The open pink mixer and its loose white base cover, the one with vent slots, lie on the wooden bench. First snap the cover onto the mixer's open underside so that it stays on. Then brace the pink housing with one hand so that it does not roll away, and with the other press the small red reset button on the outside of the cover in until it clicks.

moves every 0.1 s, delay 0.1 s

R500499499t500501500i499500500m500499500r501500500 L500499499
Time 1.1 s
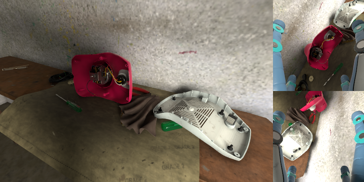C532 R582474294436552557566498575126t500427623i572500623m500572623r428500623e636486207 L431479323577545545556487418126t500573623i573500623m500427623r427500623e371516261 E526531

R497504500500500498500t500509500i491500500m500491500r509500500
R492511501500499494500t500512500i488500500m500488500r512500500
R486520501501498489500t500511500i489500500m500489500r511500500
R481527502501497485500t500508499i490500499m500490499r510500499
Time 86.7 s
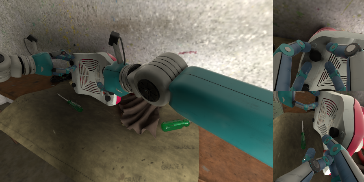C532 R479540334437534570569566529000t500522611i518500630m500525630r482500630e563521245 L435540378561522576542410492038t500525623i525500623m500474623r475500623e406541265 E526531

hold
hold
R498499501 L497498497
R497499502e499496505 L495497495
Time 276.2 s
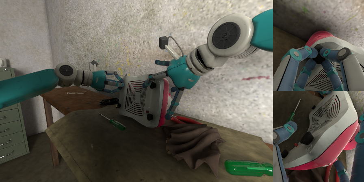C513 R515521347454554571588521542092t500447623i588500615m500553623r406500610e571490245 L479522393585521549521402506014t500513623i511500622m500485623r483500622e390526310 E544512

hold
Rr499500499
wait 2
R504494493 Lt500485492i480501487m500523486r520501489
R509488485i504500497
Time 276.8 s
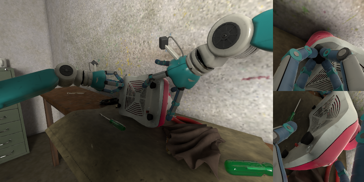C513 R515520346454554570588521542092t500447623i589500615m500553623r404500609e573489244 L479522393585521548521402506014t500513623i511500622m500485623r483500622e390526310 E544512

R514483478
R516479474i504500497
R516478471i503500497
R515477470i503500497e529487482 Li480501487r520501489
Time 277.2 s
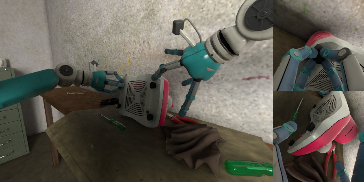C513 R521513337454553571588520542092t500447623i592500612m500553623r404500608e583486239 L479522393585521548521402506014t500513623i511500622m500485623r483500622e390526310 E544512

R515478471i503500497e527486481 Li480501487r520501489
R514478472i505500496 Li480501487r520501489
R511482477 Li480501487r520501489
R508487483 Li480501487r520501489
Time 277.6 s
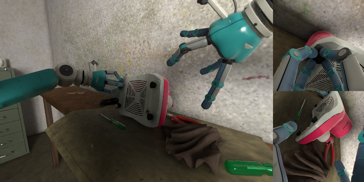C513 R528503324454553571588521542092t500447623i594500611m500553623r404500608e597480229 L479522393585521548521402506014t500513623i511500622m500485623r483500622e390526310 E544512

R504493491 Li480501487r520501489
Li480502487r520502489
Li480502487r520502489
Li480502487r520502489
Li480502487r520502489
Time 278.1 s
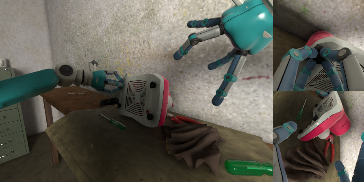C513 R529501322454554571588521542092t500447623i596500609m500553623r404500608e598479227 L479522393585521548521402506014t500513623i511500622m500485623r483500622e390526310 E544512

Li480502487r520502489
Li480502487r520502489
Li480502487r520502489
Li480502487r520502489
Li480502487r520502489
Li480502487m500524486r520502489
Li480502487r520502489
Li480502487r520502489
Li480502487r520502489
Li480502487r520502489
Lt500486493i481502488m500522487r518502490
L499498500t500487493i483502489m500521488r517502491
Lt500491496i488502493m500515492r512502494
Lt500497499i496501498m500506498r504501499
Lt500501500i501500500m500499500r499500500
Lt500502500i502500500m500499500r499500500
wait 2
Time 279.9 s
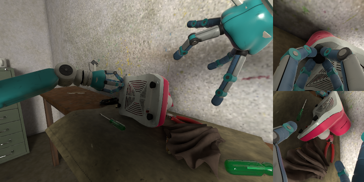C513 R533502324452554569587521544092t500447623i596500609m500553623r404500608e605479231 L481522394584522550521402507018t500515623i514500623m500483623r481500623e394526309 E544512

Lt500502500i501500500m500498500r498500500
hold
Lt500502500
Lm500499500r501500500
Lt500502500i502500500m500498500
Lm500497499r502500499
L499499499t500501500
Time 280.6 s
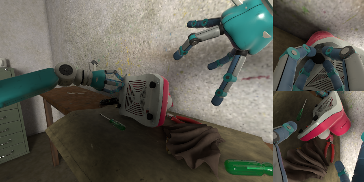C513 R533502324452554569587521544092t500447623i596500609m500553623r404500608e605479231 L481522394584522550521402506024t500518623i516500623m500480623r481500623e394526309 E544512

Lm500500499
Lt500503500i505500500m500499500r499500500
Lt500504500m500499501r498500501
Li505500500
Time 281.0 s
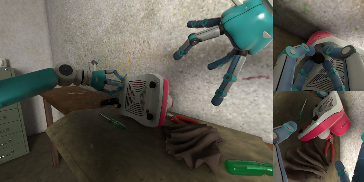C513 R533502324452554569587521544092t500447623i596500609m500553623r404500608e605479231 L481522394584521550521402506026t500519623i518500623m500479622r481500622e394526309 E544512

L499498499r498500501
Lt500502500i503500500m500498500r497500500
hold
L498499499
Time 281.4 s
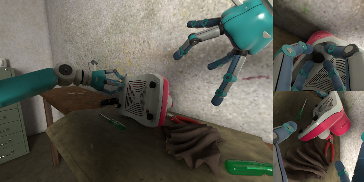C513 R533502324452554569587521544092t500447623i596500609m500553623r404500608e605479231 L481522393584522550521402507031t500522623i522500623m500478623r478500623e393526309 E544512

hold
L498498498
hold
hold
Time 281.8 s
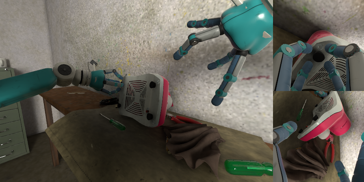C513 R533502324452554569587521544092t500447623i596500609m500553623r404500608e605479231 L480522393584522550521402507033t500523623i523500623m500477623r477500623e393526308 E544512

hold
L497498499
L495497497t500501500i502500500m500499500r499500500
L492496495
L488496493t500504500i505500500m500496500r495500500
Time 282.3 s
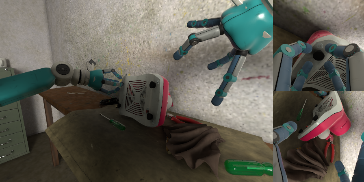C513 R533502324452554569587521544092t500447623i596500609m500553623r404500608e605479231 L479521392584522550521402506034t500524623i524500623m500476623r477500623e392526308 E544512

L482493489t500512500i512500500m500488500r487500500
L476491486t500515500i515500500m500485500r485500500
L474487485
L476484486i507500500r493500500
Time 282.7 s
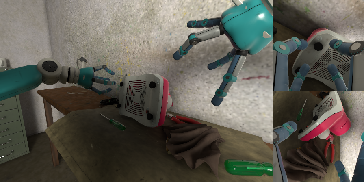C513 R533502324452554569587521544092t500447623i596500609m500553623r404500608e605479231 L470519387584522550521403507057t500536623i535500623m500465623r465500623e387525302 E544512

L477482487
L478482488500500500500
L482485490
L487489493
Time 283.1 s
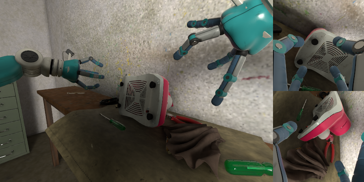C513 R533502324452554569587521544092t500447623i596500609m500553623r404500608e605480231 L461512381584522550521403507065t500539623i539500623m500461623r461500623e381522294 E544512

L493493496
hold
hold
hold
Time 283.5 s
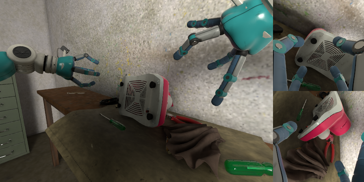C513 R533502324452554569587521544092t500447623i596500609m500553623r404500608e605480231 L458510380584522550521403507065t500539623i539500623m500461623r461500623e380521292 E544512

hold
hold
hold
hold
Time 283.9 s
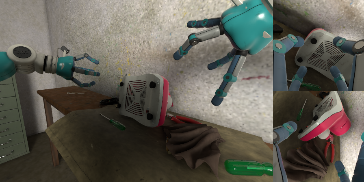C513 R533502324452554569587521544092t500447623i596500609m500553623r404500608e605479231 L458510380584522550521403507065t500539623i539500623m500461623r461500623e380521292 E544512

hold
hold
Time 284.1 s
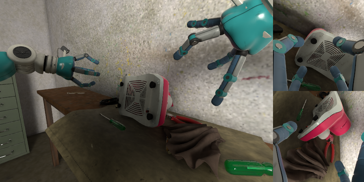C513 R533502324452554569587521544092t500447623i596500609m500553623r404500608e605479231 L458510380584522550521403507065t500539623i539500623m500461623r461500623e380521292 E544512

hold
hold
hold
hold
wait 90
done
